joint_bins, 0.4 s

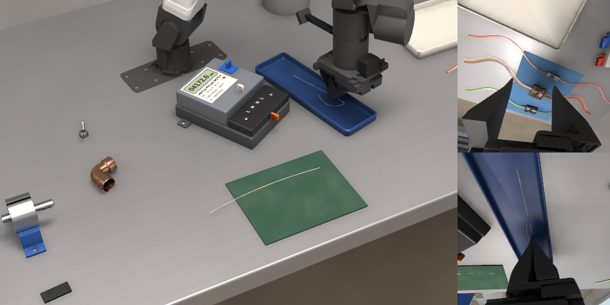R joints 31 16 109 51 91 25, 313 -126 21, 7 3 -100, -11 99 2, 0. L joints 0 25 74 81 88 3, 397 294 117, -2 -3 -100, -6 100 -3, 75. Camera 1106 -816 852, -63 38 -68, 53 84 -2

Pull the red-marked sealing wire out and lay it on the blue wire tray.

128 128 130 127 128 128 51 128 128 128 128 128 128 255
